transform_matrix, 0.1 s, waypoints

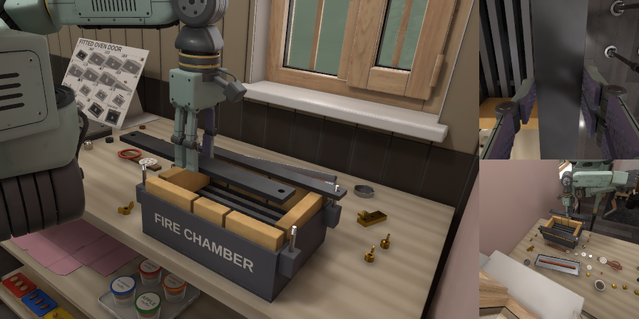R 504 -22 207, 0 1 -100, -100 0 0, 44. Base. Camera 57 -407 463, 76 51 -41, 57 -82 6
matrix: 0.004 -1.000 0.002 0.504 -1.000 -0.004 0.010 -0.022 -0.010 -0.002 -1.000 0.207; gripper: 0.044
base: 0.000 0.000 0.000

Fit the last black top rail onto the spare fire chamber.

matrix: -0.010 -1.000 0.002 0.502 -1.000 0.010 0.002 -0.051 -0.002 -0.002 -1.000 0.187; gripper: 0.034
